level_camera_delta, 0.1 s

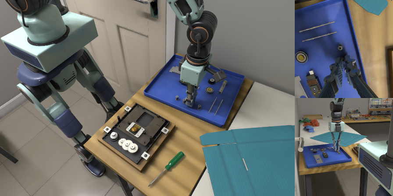R 123 550 460, 0 100 0, -54 0 -84, 8. Base. Camera 585, -5 75 65, 100 6 0

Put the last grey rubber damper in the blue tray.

R499501500500500500492 B500500500
